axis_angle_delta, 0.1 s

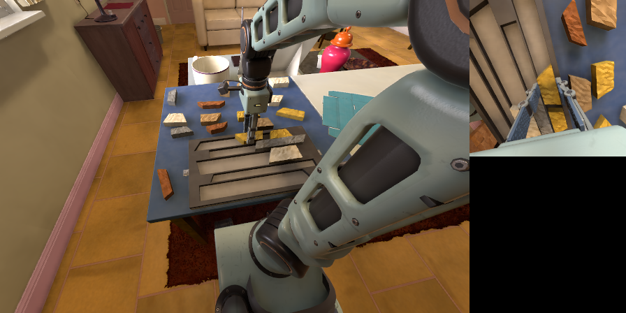R 369 3 852, 0 0 -100, 100 -1 0, 39. Base. Camera -8 122 1252, 58 -10 -81, -18 -98 0

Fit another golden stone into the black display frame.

rotation: 0.00 0.00 1.00 0.5; gripper: 5.0
